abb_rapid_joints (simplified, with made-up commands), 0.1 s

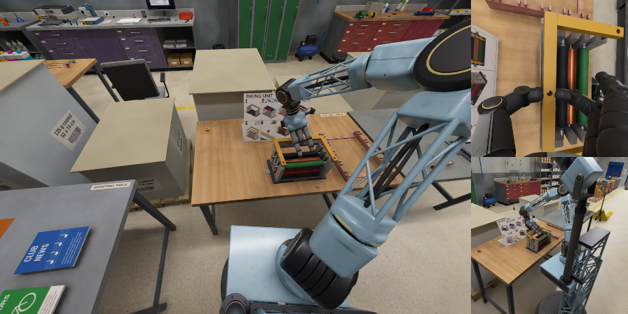R joints 41 36 56 110 -53 75 -149, 623 -100 160, -14 -41 -90, -97 -12 21, 15, tips 0 -21 157, 30 94 176, 0 18 160, -30 105 172. Torso joints 484. Base. Head 3 52. Camera 15 207 769, 62 3 -79, 5 -100 0
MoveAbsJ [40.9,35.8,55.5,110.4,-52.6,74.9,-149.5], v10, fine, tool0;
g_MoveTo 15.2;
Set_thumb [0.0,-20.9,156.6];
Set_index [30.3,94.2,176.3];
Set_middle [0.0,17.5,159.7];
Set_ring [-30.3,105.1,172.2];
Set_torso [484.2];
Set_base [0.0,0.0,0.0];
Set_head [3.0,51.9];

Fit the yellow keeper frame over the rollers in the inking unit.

MoveAbsJ [40.6,36.2,55.1,110.4,-52.9,74.8,-149.3], v30, fine, tool0;
g_MoveTo 0.4;
Set_thumb [0.0,-6.5,150.1];
Set_index [30.3,94.3,176.2];
Set_middle [0.0,-12.1,136.3];
Set_ring [-30.3,107.4,170.6];
